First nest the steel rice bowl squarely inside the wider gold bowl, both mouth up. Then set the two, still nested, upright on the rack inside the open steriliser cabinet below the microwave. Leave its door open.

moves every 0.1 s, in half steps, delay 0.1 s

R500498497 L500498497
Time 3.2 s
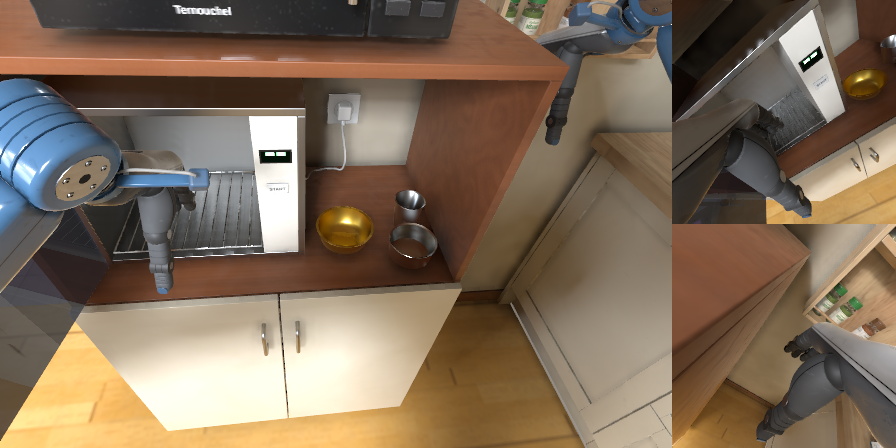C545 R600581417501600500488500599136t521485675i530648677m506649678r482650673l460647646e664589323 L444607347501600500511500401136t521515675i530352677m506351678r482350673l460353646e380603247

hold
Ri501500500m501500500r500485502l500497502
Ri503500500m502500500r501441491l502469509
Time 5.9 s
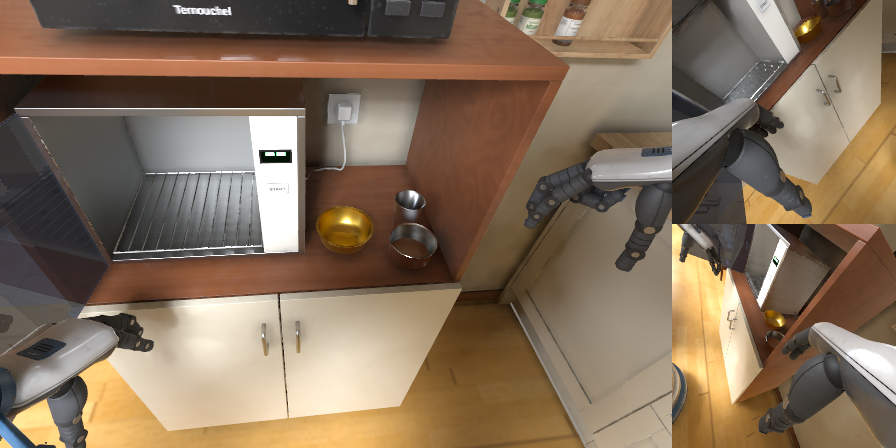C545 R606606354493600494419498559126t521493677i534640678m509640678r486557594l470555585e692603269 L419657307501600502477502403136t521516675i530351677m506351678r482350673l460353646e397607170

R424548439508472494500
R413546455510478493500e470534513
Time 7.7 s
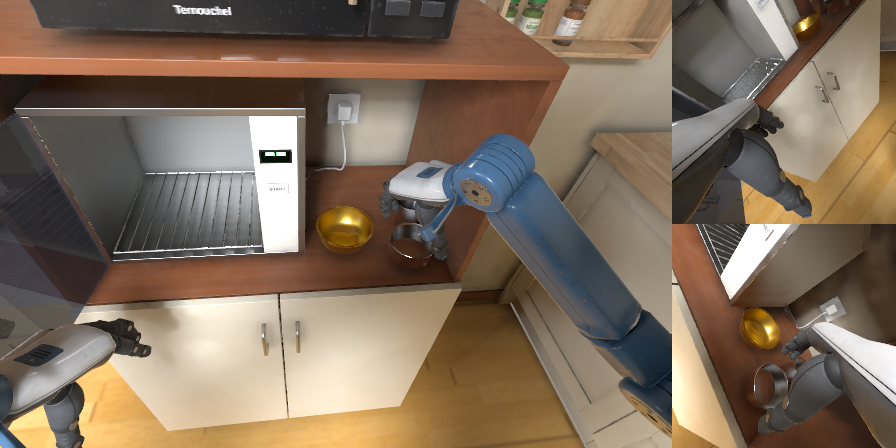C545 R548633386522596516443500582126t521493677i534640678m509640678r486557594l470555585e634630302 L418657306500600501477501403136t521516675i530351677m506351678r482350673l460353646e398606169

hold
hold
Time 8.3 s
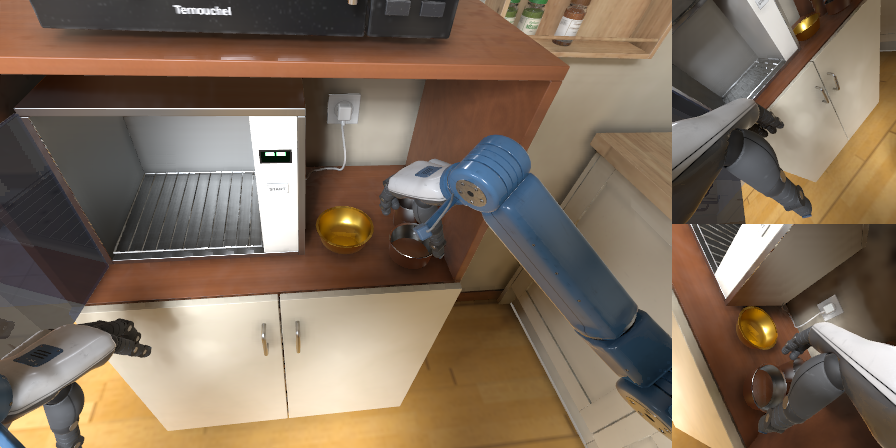C545 R548633387522596516444499583126t521493677i534640678m509640678r486557594l470555585e633631302 L418657306501600501477501403136t521516675i530351677m506351678r482350673l460353646e398606169

hold
hold
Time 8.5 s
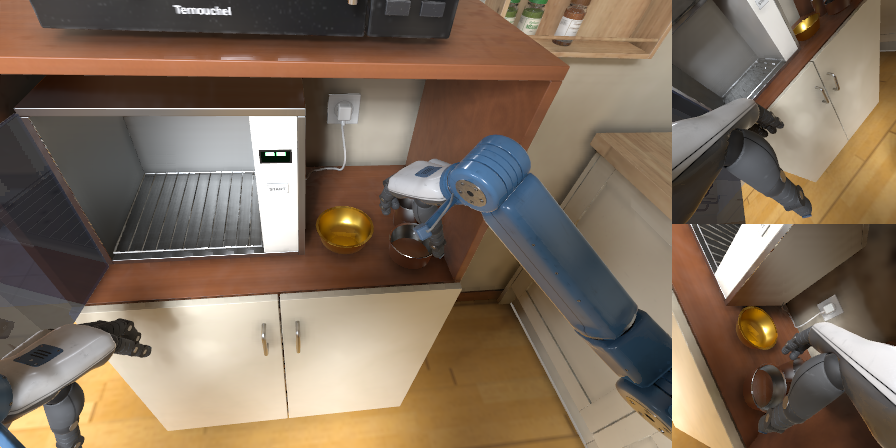C545 R548633387522596517444499583126t521493677i534640678m509640678r486557594l470555585e633631302 L419657306501600501477501403136t521516675i530351677m506351678r482350673l460353646e398606169

hold
R508520507t500501500i500497500m500497500
R512542516t500502500i500498500m500498500
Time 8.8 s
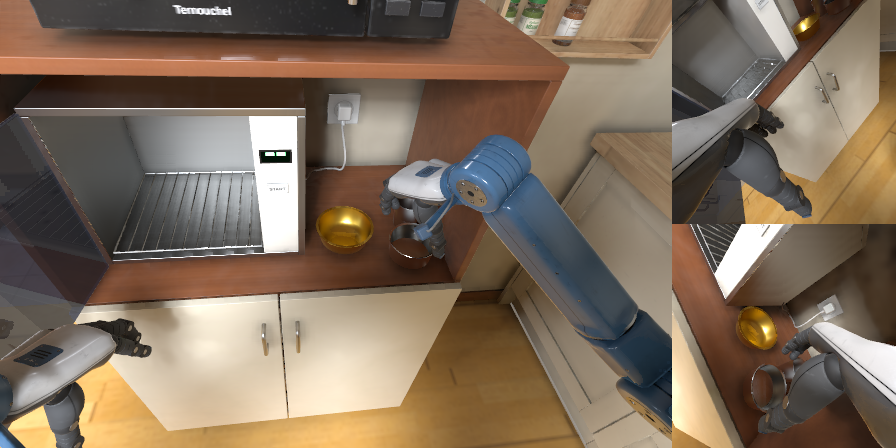C545 R548633387522596517444499583126t521493677i534640678m509640678r486557594l470555585e633631302 L419657306500600501477501403136t521516675i530351677m506351678r482350673l460353646e398606169

R515554516t500515502i500493501m500492500r500501497l501501497
R514550512t500501500i500499500m500499500r500501500l501500500
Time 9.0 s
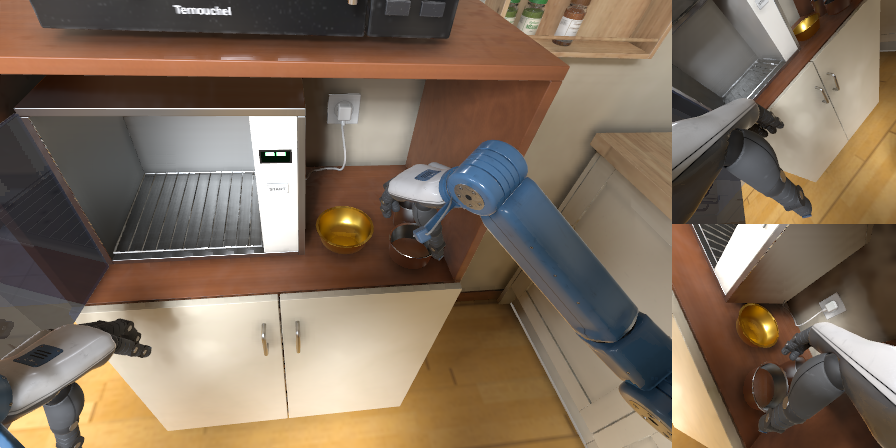C545 R549638388523596516444499583122t521494677i534638678m509638678r486557594l470555585e634631301 L419657306501600501477501403136t521516675i530351677m506351678r482350673l460353646e398606169

R513540508t500504500i500497500m500497500l501500500
R511530504t500494498i500502499m500503500l500500501
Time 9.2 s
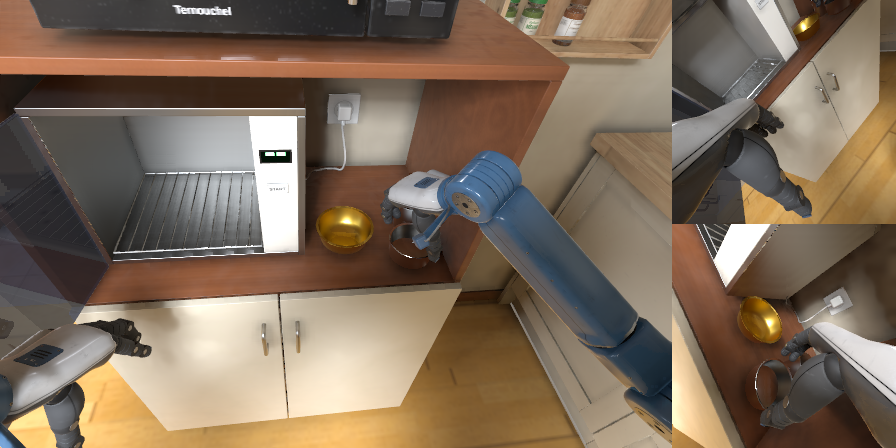C545 R550643390523596516444499583111t521502678i534635679m509634678r486557592l470556583e636632298 L419657306501600501477501403136t521516675i530351677m506351678r482350673l460353646e398606169

R506516501
hold
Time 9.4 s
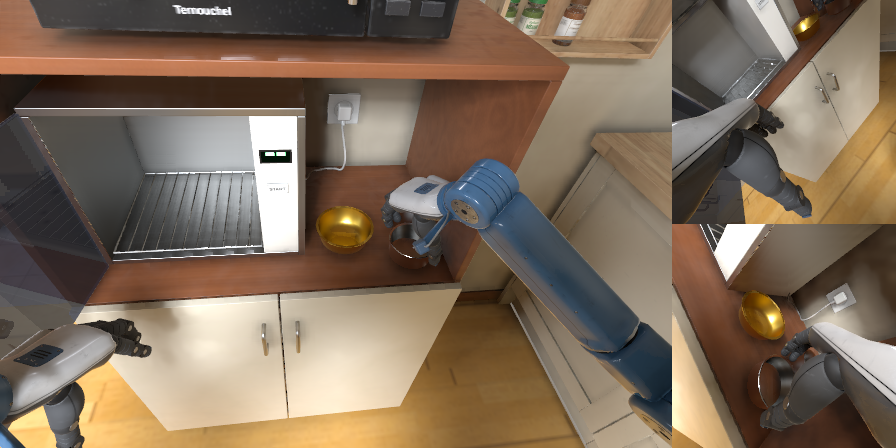C545 R551647391523596516444499583114t521500677i534635678m509635678r486557593l470556584e637633297 L419657306501600501477501403136t521516675i530351677m506351678r482350673l460353646e398606169

hold
hold
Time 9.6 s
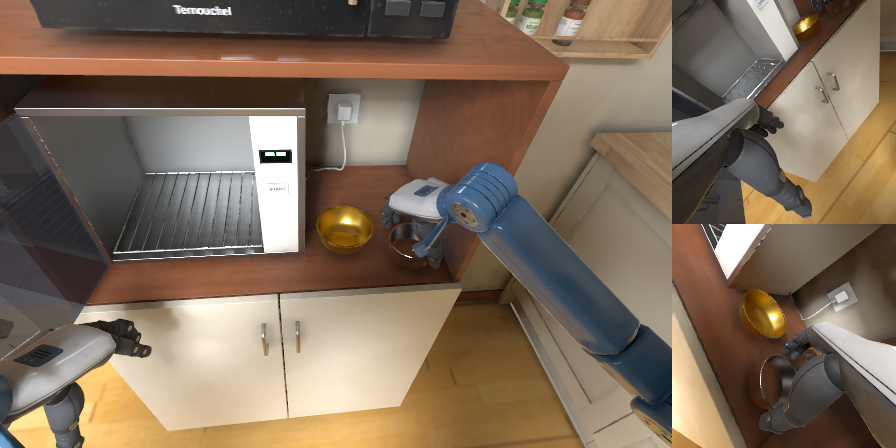C545 R551647391522596516444499583119t521496676i534637678m509637678r486558593l470556584e637633296 L419657306501600501477501403136t521516675i530351677m506351678r482350673l460353646e398606168

hold
hold
R505496496
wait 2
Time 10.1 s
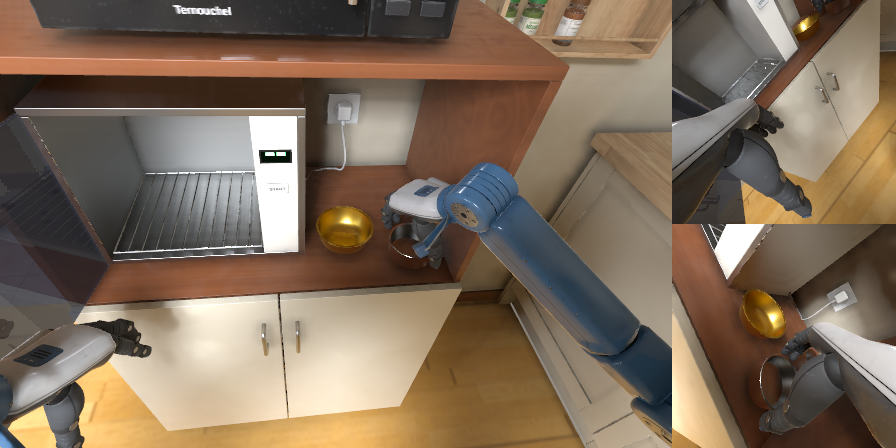C545 R552647391522596517444499583119t521496676i534637678m509637678r486558593l470556584e637633296 L419657306501600501477501403136t521516675i530351677m506351678r482350673l460353646e398606169

hold
Rt500505500i500495500m500497500
Rt500509500i500492500m500493500
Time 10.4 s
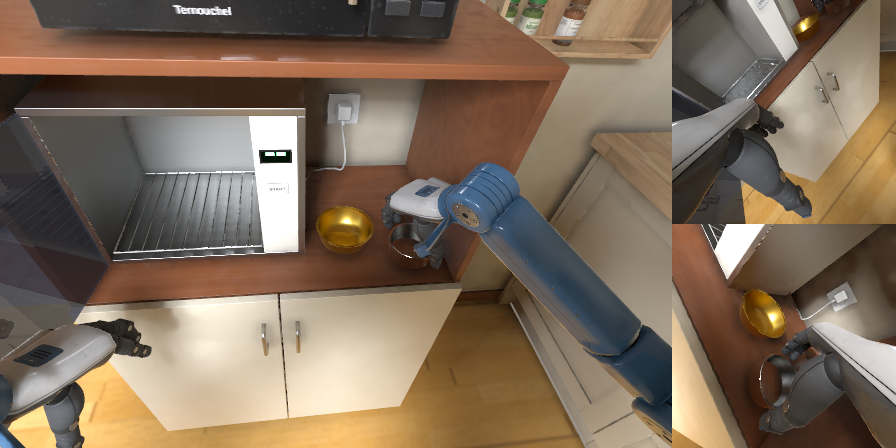C545 R552647391522596517444499583119t521496676i534637678m509637678r486558593l470556584e637633296 L419657306501600501477501403136t521516675i530351677m506351678r482350673l460353646e398606169

Rt500511500i500490500m500490500
Rt500511500i500490500m500489500
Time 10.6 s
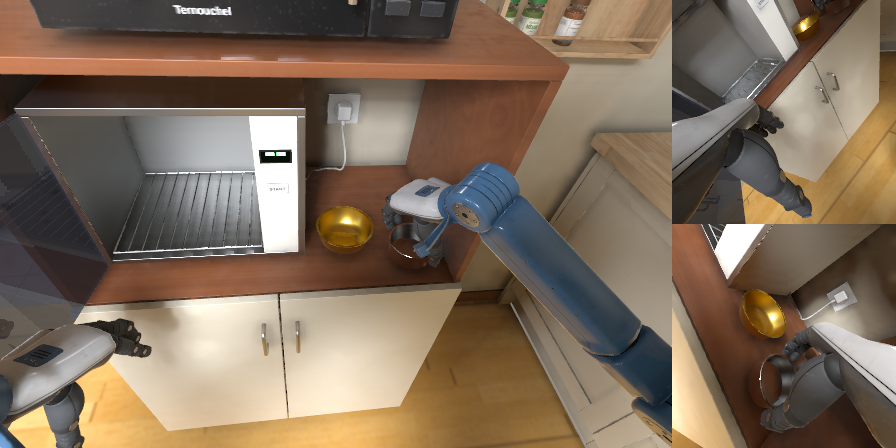C545 R552647391522596517444499583107t521503676i534630678m509632678r486558593l470556584e637633296 L419657306501600501477501403136t521516675i530351677m506351678r482350673l460353646e398606169

Rt500511500i500489500m500489500
Rt500500501i500499500m500489500
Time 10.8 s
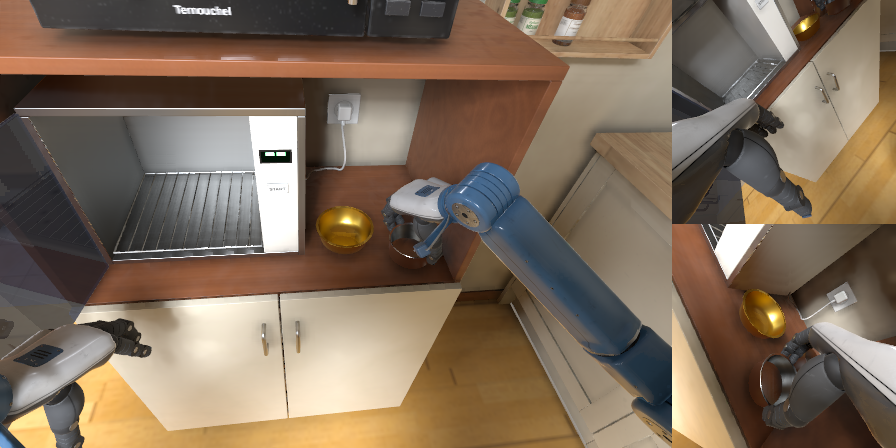C545 R552647391522596517444499583096t521508676i534625678m509625678r486558593l470556584e637633296 L419657306501600501477501403136t521516675i530351677m506351678r482350673l460353646e398606169

Rt500504501i500498501m501500500
Rt500511500i500497500m500500499r499500497l500500497
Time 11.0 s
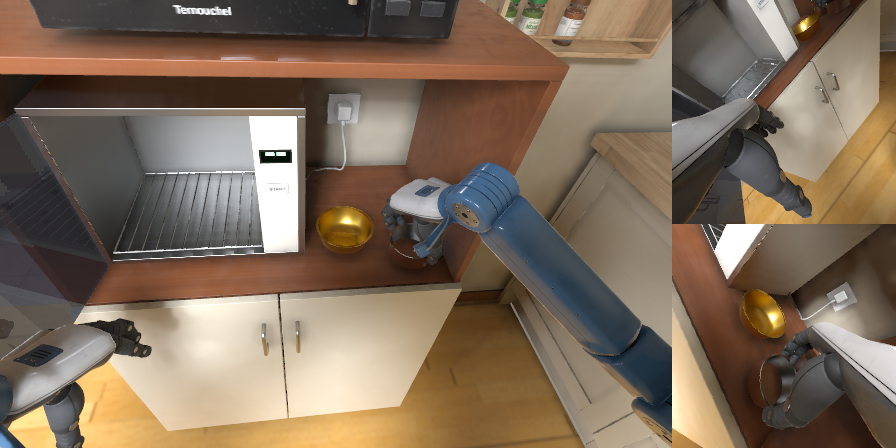C545 R552647391522596517444499583096t521506677i534624678m509622678r486558593l470556584e637633296 L419657306501600501477501403136t521516675i530351677m506351678r482350673l460353646e398606169

Rt501517499i499494500m500499499r499500496l501500496
Rt501514500m500495500r500500496l501501496
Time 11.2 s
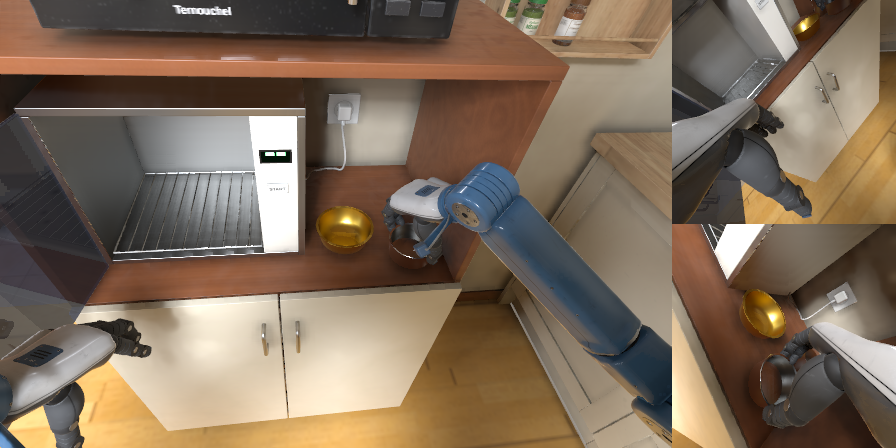C545 R552647391522596516444499583095t521509677i534625678m509625678r486558592l470556583e637633296 L419657306501600501477501403136t521516675i530351677m506351678r482350673l460353646e398606169

Rt501513500i499491500m500493500r500500496l501501496
Rr500501496
